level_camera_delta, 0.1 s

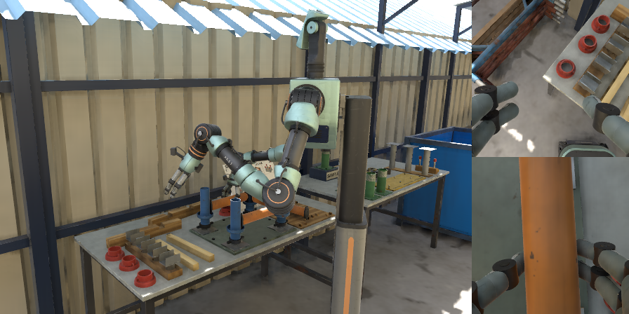R -31 696 2022, -26 94 -22, -65 -1 76, 40, tips 0 -28 145, 12 29 147, -12 28 147. L -210 409 1311, -51 85 12, 24 0 97, 62, tips 0 40 145, 12 -39 146, -12 -39 146. Base. Camera 827, 0 22 98, 100 -1 0

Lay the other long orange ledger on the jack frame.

R500504501500500500485t500529488i500475492m500475492 L500500499500500500501t500500500i500500500m500500500 B500500500
